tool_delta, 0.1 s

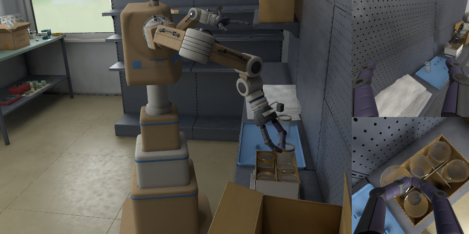R 317 574 1076, 38 83 -42, -79 5 -61, 0, tips 0 -7 145, 0 6 145. L 291 298 1868, 58 13 -80, -81 11 -57, 126, tips 0 75 146, 0 -74 147. Base. Camera 723, -2 38 92, 100 5 0

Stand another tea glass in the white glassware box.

R483501524501500500500t500520488i500470481 L500500500500500500500 B500500500
